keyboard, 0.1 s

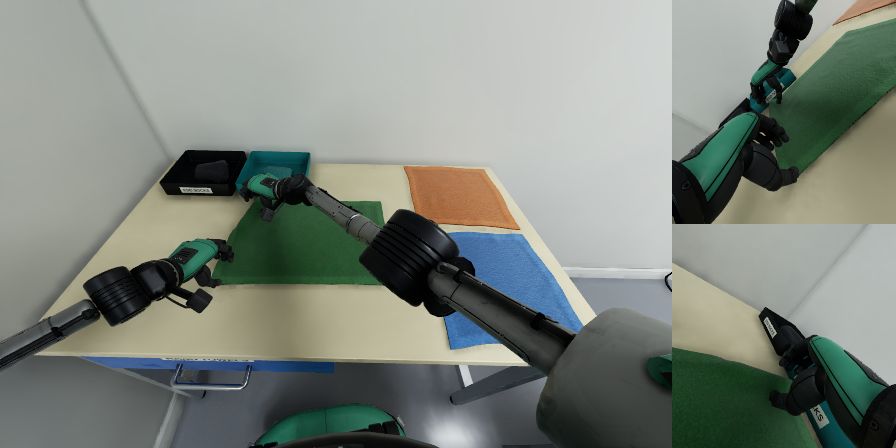R -232 488 530, -39 88 25, -75 -47 47, 40, tips 15 19 124, 21 75 125, 4 75 125, -12 75 121, -28 77 109. L -255 483 301, 4 97 25, -21 25 -94, 41, tips 15 -19 124, 21 -74 125, 4 -75 125, -12 -75 122, -27 -77 109. Base. Head -8 42. Camera 1329, 1 73 68, 100 -1 0

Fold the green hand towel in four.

R> x1 L> a1 s1
